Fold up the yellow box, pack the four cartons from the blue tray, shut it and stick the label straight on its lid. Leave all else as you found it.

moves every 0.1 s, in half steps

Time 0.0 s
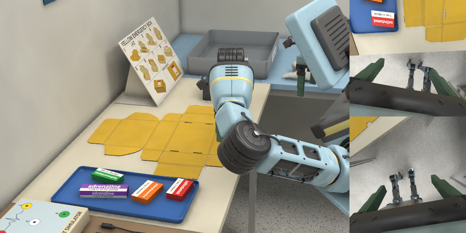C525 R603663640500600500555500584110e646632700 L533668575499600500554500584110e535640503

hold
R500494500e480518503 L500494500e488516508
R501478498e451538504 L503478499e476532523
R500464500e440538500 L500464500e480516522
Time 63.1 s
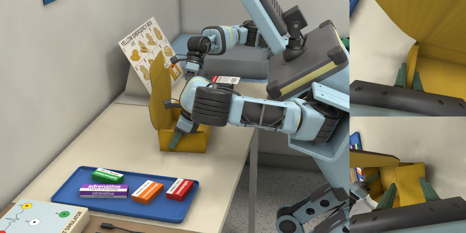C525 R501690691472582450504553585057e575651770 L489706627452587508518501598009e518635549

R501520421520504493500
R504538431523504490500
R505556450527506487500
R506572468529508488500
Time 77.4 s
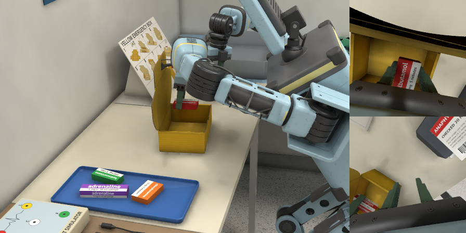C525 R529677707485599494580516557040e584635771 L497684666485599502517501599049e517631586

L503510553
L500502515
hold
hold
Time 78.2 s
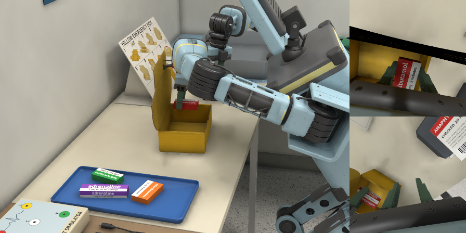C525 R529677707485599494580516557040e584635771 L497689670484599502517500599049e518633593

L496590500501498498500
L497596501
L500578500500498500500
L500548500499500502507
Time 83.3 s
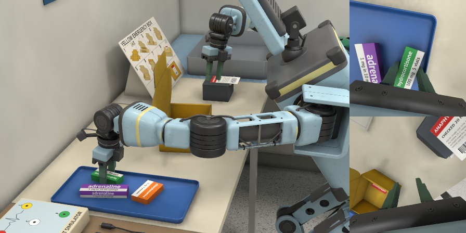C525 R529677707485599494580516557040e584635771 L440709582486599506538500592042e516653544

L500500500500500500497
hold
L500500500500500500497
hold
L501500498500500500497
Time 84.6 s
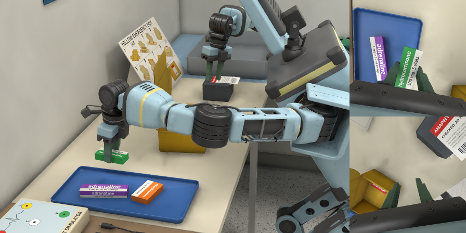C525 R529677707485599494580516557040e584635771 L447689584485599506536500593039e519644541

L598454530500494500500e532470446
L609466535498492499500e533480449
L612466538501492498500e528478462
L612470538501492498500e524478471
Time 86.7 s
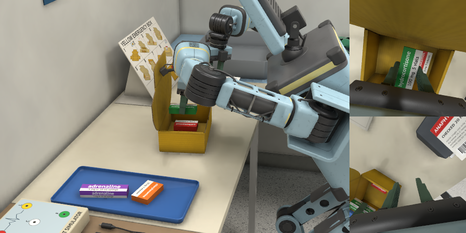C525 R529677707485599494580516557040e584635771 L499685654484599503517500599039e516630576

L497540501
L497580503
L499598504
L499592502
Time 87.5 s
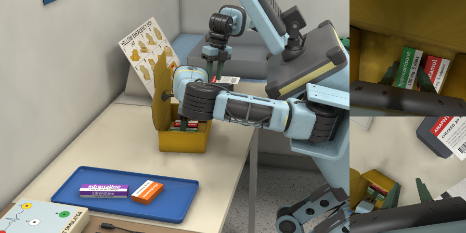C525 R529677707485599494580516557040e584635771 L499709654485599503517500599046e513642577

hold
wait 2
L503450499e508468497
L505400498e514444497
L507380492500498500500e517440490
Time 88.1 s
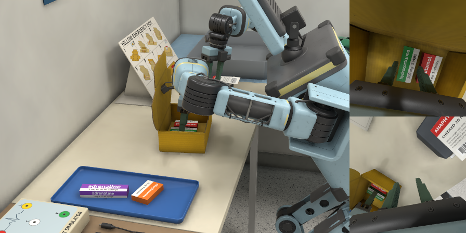C525 R529677707485599494580516557040e584635771 L499698654484599503517500599046e514636577

L507392481499494497503e517448483
L500424446498482499500e516458455
L495460410500470500500
L494486386500462500500
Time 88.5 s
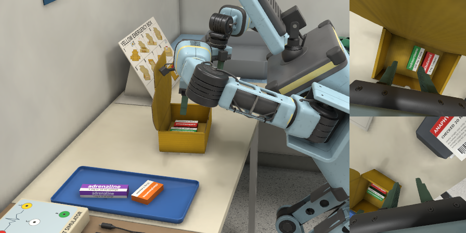C525 R529677707485599493580516557040e584635771 L500681643484599501504500600049e518627566

L494500381500460500505
L494506381498460499500e525502400
L493508383498460499503e530504402
L486508383500460500500e533512407
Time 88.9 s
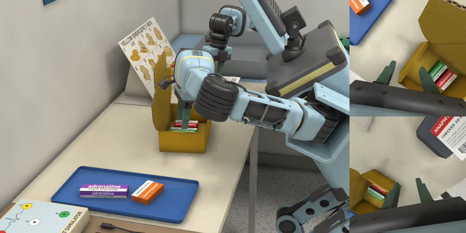C525 R529677707485599493580516557040e584635771 L498682617485599496474500597057e523628544

L475508385500460500503e535518413
L463512388498460499500e533520427
L454516393498458499503e531522439
L444516398500460500500e526522450
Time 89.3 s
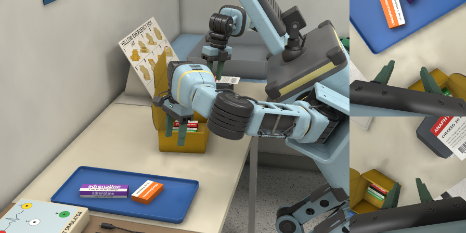C525 R529677707485599493580516557040e584635771 L491684593487599492446500584063e530633527

L438516402500460500500
L435518403500460500500
L437520404498460499505
L442530412498460499500
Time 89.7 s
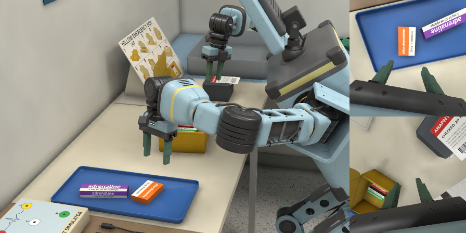C525 R529677707485599494580516557040e584635771 L478688572491599489423500564068e534638520

L452538427499462502500
L472528457499478502500
L491510486
hold
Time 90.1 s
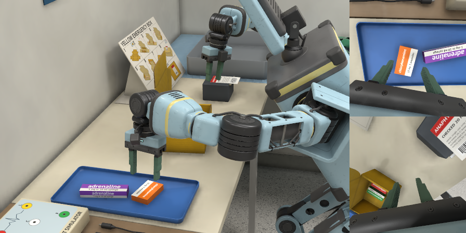C525 R529677707485599494580516557040e584635771 L471694561493599487413500549068e534641519

hold
hold
hold
L503526499e504502495
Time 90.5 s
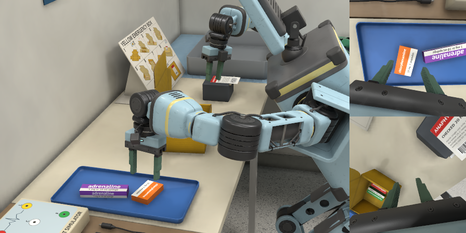C525 R529677707485599494580516557040e584635771 L471694561492599487413500550068e534641519

L506550496500502500500
L506558496
L503550499500502500497
L500540500
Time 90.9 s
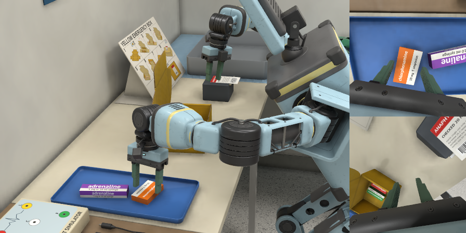C525 R529677707485599494580516557040e584635771 L472706561492599487414500551065e534645517

L500528500500500500497
L500514500
L500504500500500500497
hold
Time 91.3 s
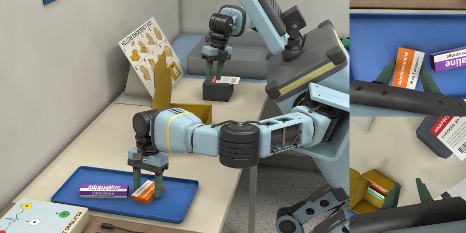C525 R529677707485599494580516557040e584635771 L472709561492599487414500551059e534646517

L500500500500500500497
hold
L500500500500500500497
hold
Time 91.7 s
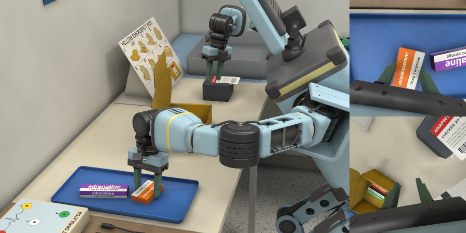C525 R529677707485599494580516557040e584635771 L472709561492599487414500551054e534646517

L500500500500500500497
hold
L500494500
L499460502500500500497
L502424505500504500500
L511410522500518500500e503462508
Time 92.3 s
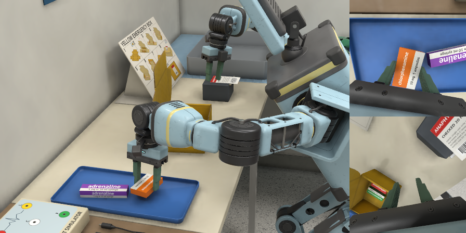C525 R529677707485599494580516557040e584635771 L472700561492599487414500552054e534643518

L520418540500534500500e503462510
L529444557500548500500e501474509
L534470567500556500500e496484511
L534484572500562500500e492488514
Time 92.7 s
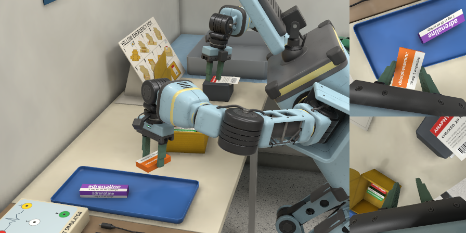C525 R529677707485599494580516557040e584635771 L477688570489599489432500573054e534637520

L535484574500562500500
L538486573500562500500
L536486577500562500500
L538488588500560500500
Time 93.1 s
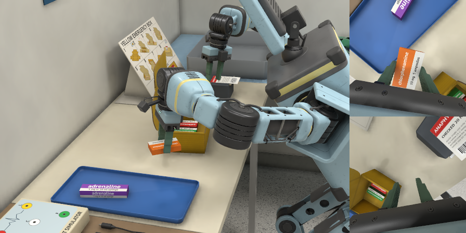C525 R529677707485599494580516557040e584635771 L485685586485599495472500596054e532635524

L538490604500556500500e471480551
L535492613501544498500e466474568
L529496617501530498500
L524500617500516500500
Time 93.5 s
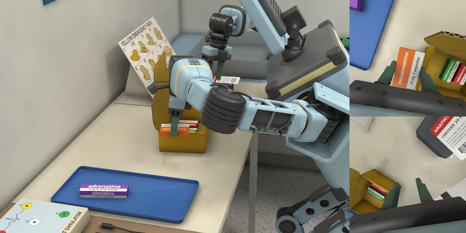C525 R529677707485599494580516557040e584635771 L493683612485599501512500599054e524631538

L521504616502508501500
L514510611502504501500e474488597
L509514596
L506510556
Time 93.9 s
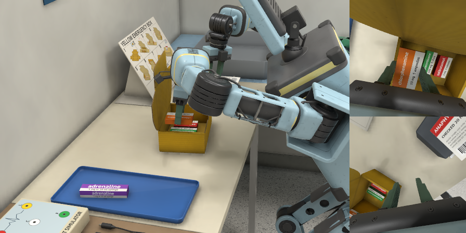C525 R529677707485599494580516557040e584635771 L496685636484599502516500599054e518629559

L502504518
hold
hold
hold
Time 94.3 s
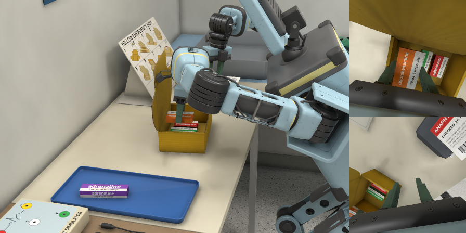C525 R529677706485599494580516557040e584635771 L496685638484599503516500599054e518629561

hold
L500540500501502498500
L502580501
L500598500
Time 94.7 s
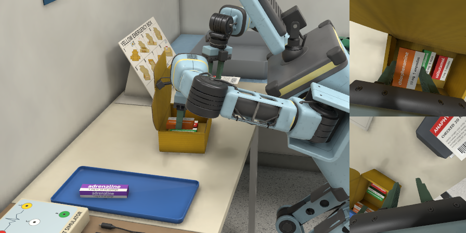C525 R529677707485599494580516557040e584635771 L497694638485599503517500599054e516634561

L497592501
L500566500e492526503
L502534501500500500507
L500512500
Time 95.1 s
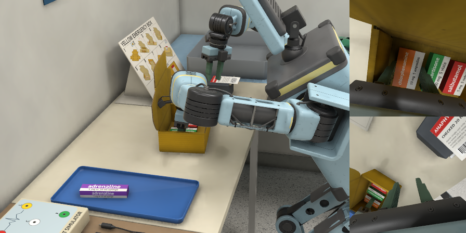C525 R529677707485599494580516557040e584635771 L497708639485599503517500599056e514640562

hold
hold
L500500500
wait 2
L503450499
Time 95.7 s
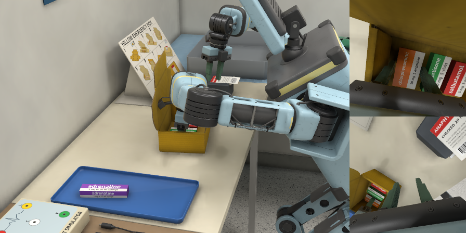C525 R529677707485599494580516557040e584635771 L497709638485599503517500599061e514640562

L505400498
L506380496
L501390486e521448485
L487414452e523462458
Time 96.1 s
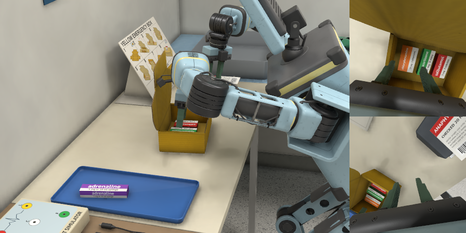C525 R529677707485599494580516557040e584635771 L497689638485599503517499599061e518630560

L473442416500500500497e524484430
L464468395500498500500e525500415
L461482392e527508416
L455490392498498499500
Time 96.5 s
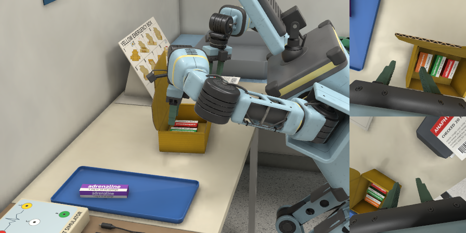C525 R529677707485599494580516557040e584635771 L490677617485599503516499599058e523629542

L449496396498498499497
L438506402500498500500
L427514408499496502500
L419522418e506520479
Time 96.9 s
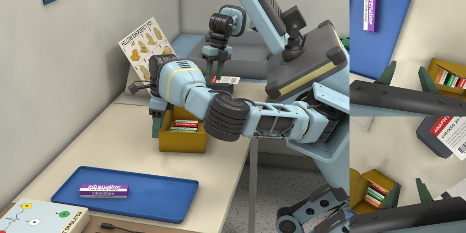C525 R529677707485599494580516557040e584635771 L479677597485599503514499599055e527634530

L414526425500498500497e499518491
L412528428500498500500e494520500
L410530428e488522508
L410530430499498502500e485522516
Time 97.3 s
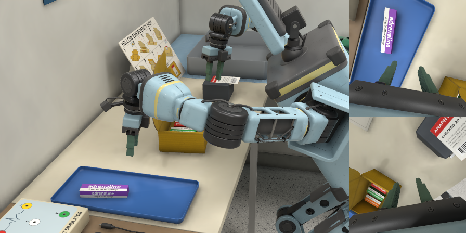C525 R529677707485599494580516557040e584635771 L459684578486599502513500599052e526639530

L412532430499496502497e481516525
L419540438e479520530
L433546447499498502500
L460534471
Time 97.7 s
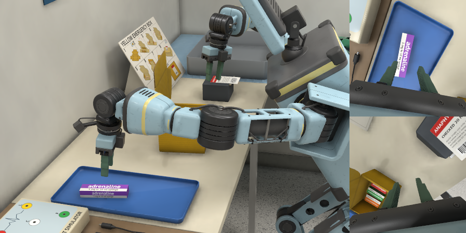C525 R529677707485599494580516557040e584635771 L443691566486599502511500599049e521644536

L486512492
hold
hold
hold
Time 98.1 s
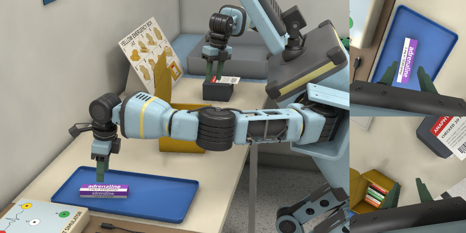C525 R529677707485599494580516557040e584635771 L440694563485599502511500599049e521645537

hold
L498528499502498501500
L497554497501498503500
L497560497
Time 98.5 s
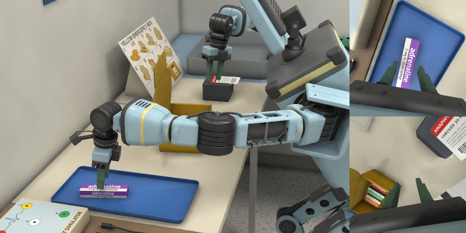C525 R529677707485599494580516557040e584635771 L440699563484599502510500600049e521647536

L498550499500500500497
L501538503
L502528501
L500514500
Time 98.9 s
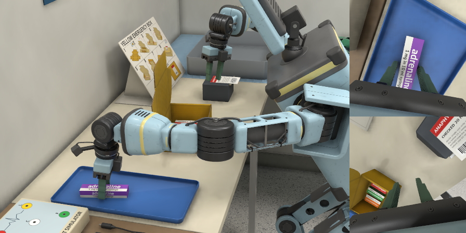C525 R529677707485599494580516557040e584635771 L440709563484599502510500600047e521651535

hold
L500500500500500500497
hold
L500500500500500500497
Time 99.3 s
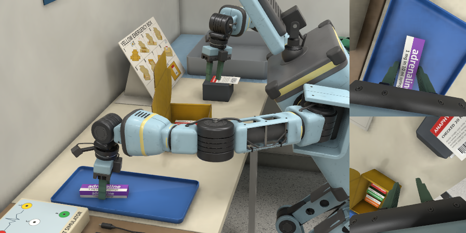C525 R529677707485599494580516557040e584635771 L440709563484599502510500600040e520651535

hold
L500500500500500500497
hold
L500500500500500500497
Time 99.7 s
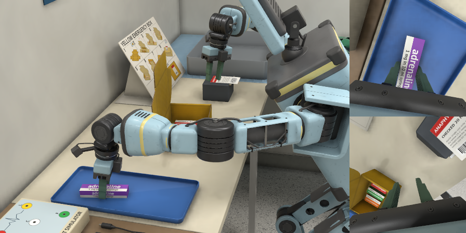C525 R529677707485599494580516557040e584635771 L440709563484599502510500600036e520651535

hold
L500492500500500500497
L500460500
L503424503500498500500
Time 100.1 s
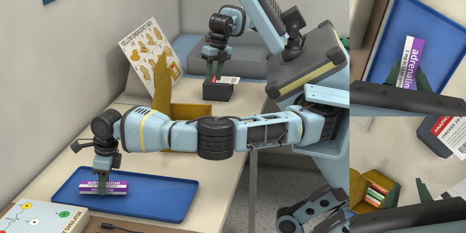C525 R529677707485599494580516557040e584635771 L440703563484599502510500600035e521650535

L520412514500490500500
L543420528500482500500
L567446544500470500500
L587470558500460500500e525470469
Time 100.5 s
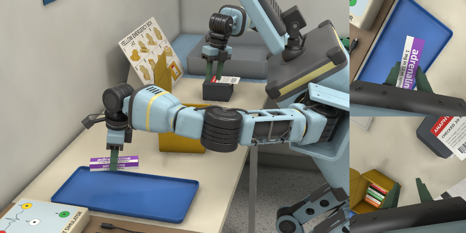C525 R529677707485599494580516557040e584635771 L448689569484599500496500600035e524642532

L597486564499456497500e522474477
L601488566499454497500e516476487
L601490566501454498500
L598488567501454498500
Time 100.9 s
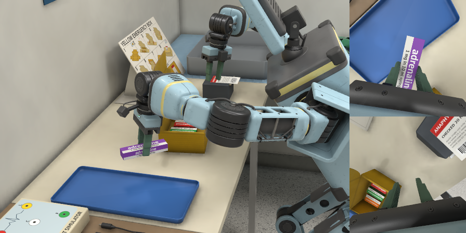C525 R529677707485599494580516557040e584635771 L472686585485599494459499591035e528637528

L598488567501454498500
L599490570501454498500
L593490576501454498500e489468539
L584492587501452498500e483460560
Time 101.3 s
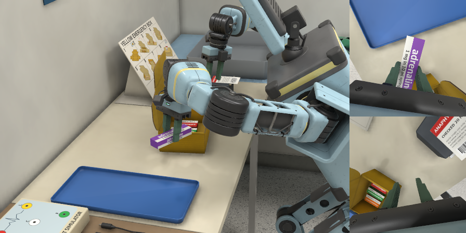C525 R529677707485599494580516557040e584635771 L492683600487599489431499572035e527631533

L566496599501452498500
L548500607499452497500
L532500614501452498500
L522500618501454498500e479482617
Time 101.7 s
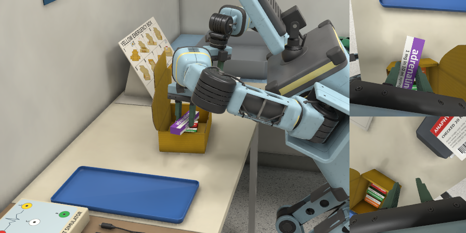C525 R529677707485599494580516557040e584635771 L501683624493599486410500543035e521625553

L517502619501456498500e488484622
L518504617500458500500
L515510609502470501500
L510514594502484501500
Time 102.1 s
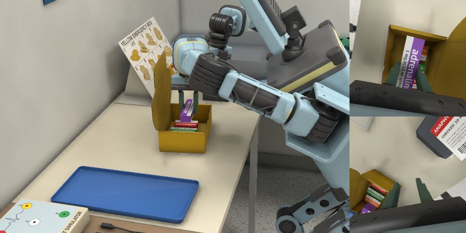C525 R529677707485599494580516557040e584635771 L505684648497599484402500518035e519624579

L504510555502492501500
hold
L498500499
L499500497
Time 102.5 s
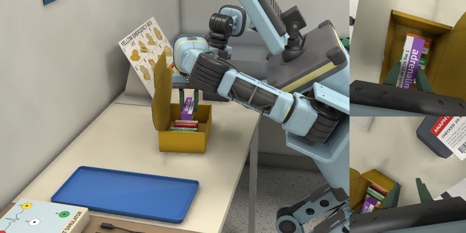C525 R529677706485599494580516557040e584635771 L505685653497599485401500516035e519625586

L500506500
R492496499499508497500 L499530497
R484490496498514495500 L498556495
R481488494498516495500 L498570495
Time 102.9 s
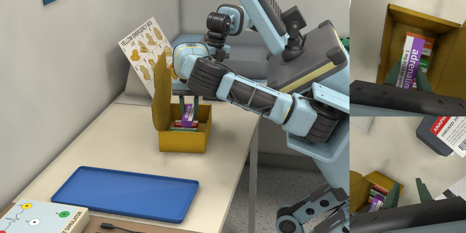C525 R527676706487599493584515552040e582634770 L504693652497599485401500516035e518628585

R480488496498516495500 L499568497e490526503
R482490497496518494500 L500550500
R482490497496518494500 L500530500500500500507
R483488495497516492500 L500514500
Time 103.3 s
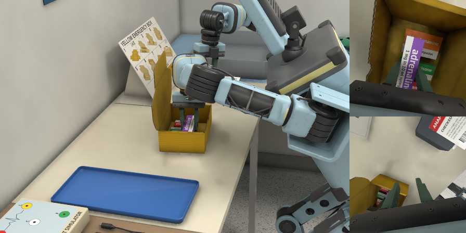C525 R523673705491599492591512540040e579633767 L505703652497599485401500516042e516633586

R481488494499516493500 L500498500
R480488496498518495500 L500456500
R483488495496518494500 L501414498
R483488495496516494500 L502394490503500499500
